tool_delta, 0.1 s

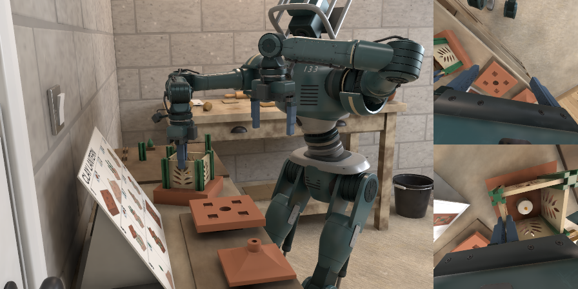R -110 361 1210, 0 100 -1, 27 1 96, 6. L 140 233 1101, 0 100 0, 65 0 -76, 110. Base. Camera 479, -1 24 97, 100 3 0

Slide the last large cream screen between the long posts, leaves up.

R500500503500500500499 L500500500 B500500500
